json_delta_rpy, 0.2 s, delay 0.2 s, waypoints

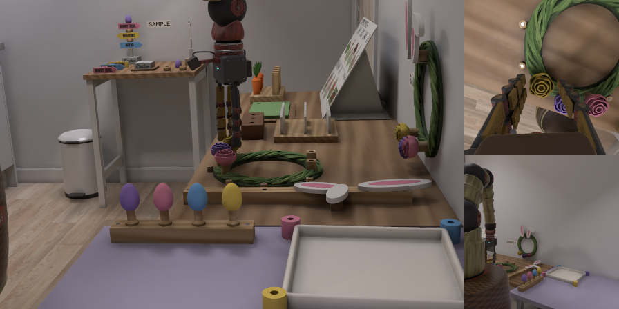R 583 394 869, -1 0 -100, 33 -94 0, 54. Base. Camera 639 -946 1196, -4 96 -27, 100 3 -4

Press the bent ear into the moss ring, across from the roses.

{"arm": {"position": {"x": 22.9, "y": -43.1, "z": 29.9}, "rotation": {"roll": 0.0, "pitch": -0.1, "yaw": -0.6}, "grip": 0.39}, "base": {"forward": 0.1, "left": 0.1, "turn_left": 0.0}}
